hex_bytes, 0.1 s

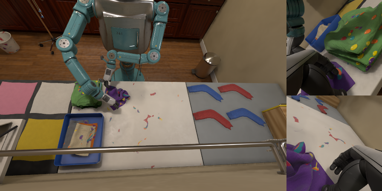R -136 859 357, 15 98 12, 83 -6 -55, 38, tips 15 21 125, 21 73 126, 4 73 125. L -192 858 526, -1 100 -5, 22 5 97, 38, tips 15 -20 125, 21 -73 126, 4 -73 126. Base. Camera 905, 8 89 45, 100 -9 0

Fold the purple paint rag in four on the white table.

8028148047EA83E8919A68008008008008008008008008008027E48077F37FD7BE9AD800800800800800800800800800800800800
